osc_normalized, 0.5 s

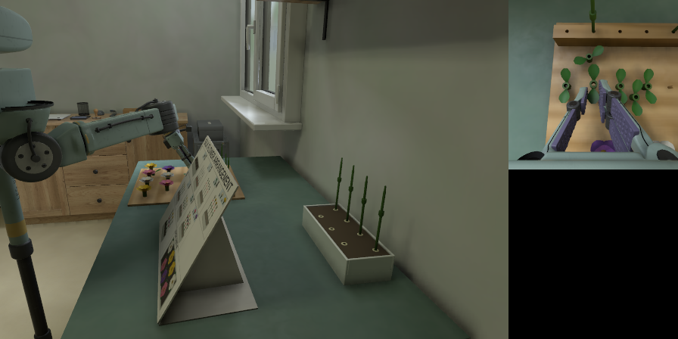R 585 599 58, 50 0 -86, 0 -100 0, 18. Base. Camera 565 -778 465, 20 93 -31, 98 -21 2

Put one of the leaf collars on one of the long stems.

[0.219, -0.353, 0.371, 0.002, 0.009, 0.081, 0.73, 0.000, 0.000, 0.000]
